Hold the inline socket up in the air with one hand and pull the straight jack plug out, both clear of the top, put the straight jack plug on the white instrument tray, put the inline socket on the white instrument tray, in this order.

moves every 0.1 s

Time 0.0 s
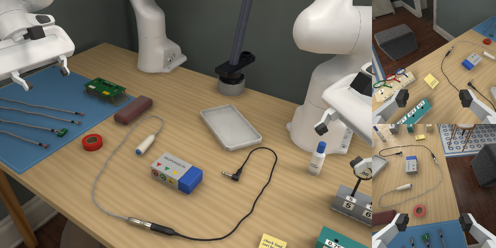C536 R420591414554569451433499426080e448495524 L563586349420555475470499595080e599489458

R500500500500500500460 L500500500500500500460
R503500498499499502460 L495503500500501499500
R509500496497497504461 L488508501500502496500
R519499492494494507500 L478516502499504493500
R526499488492491510500 L467522502498506491500
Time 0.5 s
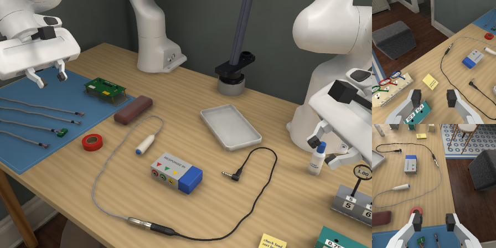C536 R426591411551570450439489422036e450494524 L556591350423561478475502597040e599488455

R534500484490489513500 L460527502499508489500
R537501483489488515500 L457529502499509488500
R540500482488487516500 L456530503499510488500
R539499481488487517500 L455530503499510488500
R540499481490487517500 L455530503499510488500
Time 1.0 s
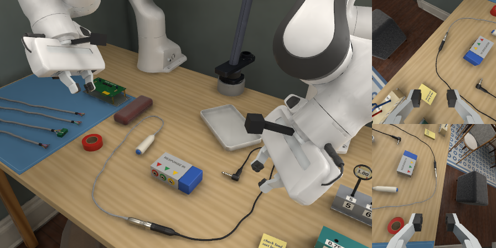C536 R446591402543573446468457416036e456494523 L532607351436577490494508600040e591486433

R540499482490486517500 L456530503500510488500
R540500482490486517500 L456529502500510489500
R540500482491487517500 L456529502500510489500
R537500483492488516500 L456530503500511489500
R532500485493489514500 L455530502501511490500
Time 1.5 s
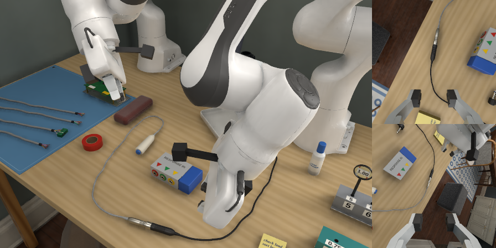C536 R467591392534575444507438422036e461496517 L507623352454589503517505598040e578493409

R524500488494491511500 L458528502501511491500
R517500492496494507500 L461525502500510491500
R508499496498497504500 L469520501500508493500
L479514500500506496500
R501500500 L489507499500503498500
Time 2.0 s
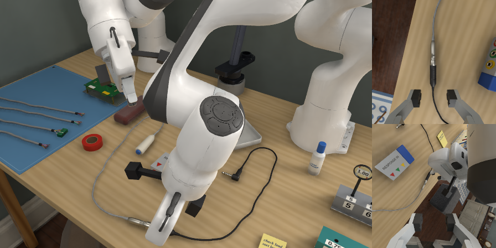C536 R474590389531576443519436426036e464497515 L490635353468594511532500595040e564503398

L496502500
L499500499
hold
hold
L499505500
L496512501
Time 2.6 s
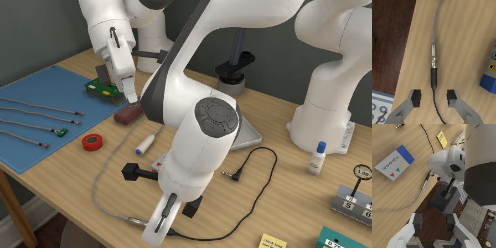C536 R474590389531576442519436426036e464497514 L489636353468594511532500595040e562504397

L493521502
L489528503
L490528503
L493520503500500500460
L496510501
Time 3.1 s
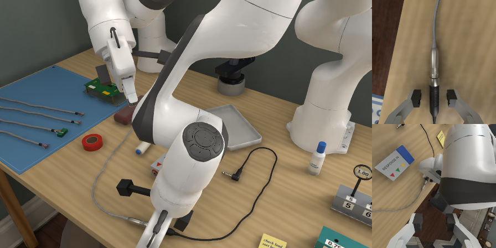C536 R474590389531576442519436426036e464498514 L485648355468594511532500595040e555513391

L498505501
hold
hold
hold
hold
L500492500
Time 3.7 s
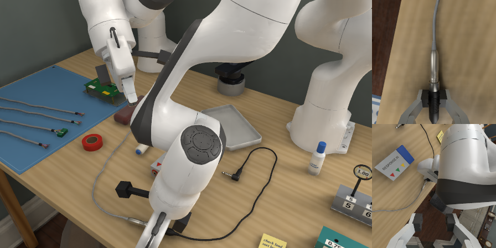C536 R474590389531576442519436426036e464497514 L484650355468594511532500595015e555514390

L501482501501499501500
L501471503504497502500
L502467507509494502500
L502472510514492502500
L504481513518490503500
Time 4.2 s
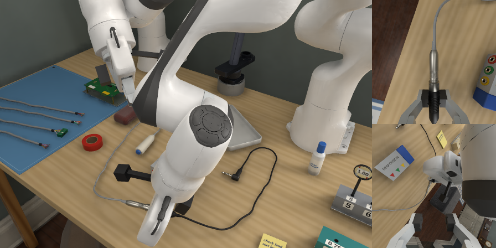C536 R474590389531576442519436426036e464497514 L485636358464591519524489596015e562505396

L505486515519489503500
L504485514520489502500
L504486514520490501500
R500501499 L505486513520490501500
R501506497 L504486515521491500500
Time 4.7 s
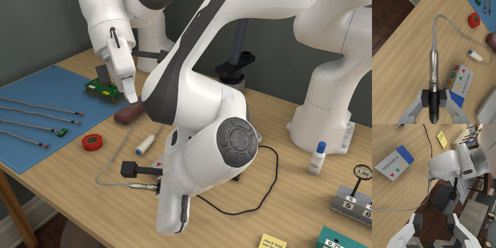C536 R474591389531576442519436426036e464498514 L488628366454578542505455589015e568501397

R503513494 L504486514521491499500
R506522489 L505486514521492499500
R508527485 L505486514521493499500
R508530485 L505487513520494498500
R508528486 L504488511518495497500
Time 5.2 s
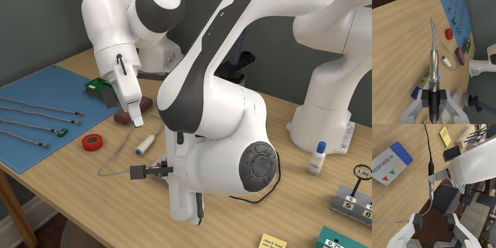C536 R477603383531576443519436426036e462505504 L490621374449560562491425565015e572500396

R506522489 L503492508514497498500
R504514493 L502495505509498499500
R501505497 L501497503505499499500
hold
R500500500
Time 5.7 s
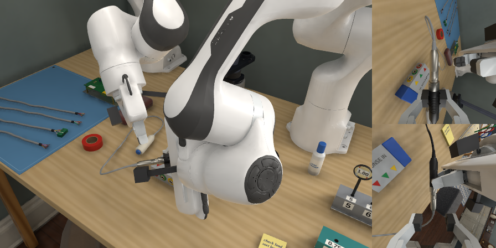C536 R479609379531576442519436426036e462510499 L491618376448551568487416553015e573500395

hold
hold
L500500500
hold
R500501499
R502505496
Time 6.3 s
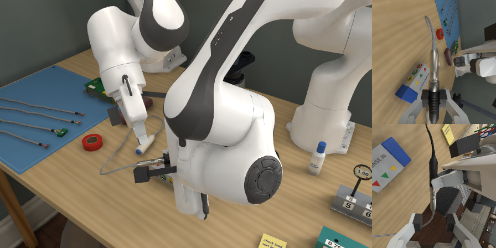C536 R479610379531576442519436426036e462510498 L491618376448551568487416553015e573500395

R505510492
R507516489
R507518488
R506515490500501500500
R505509492
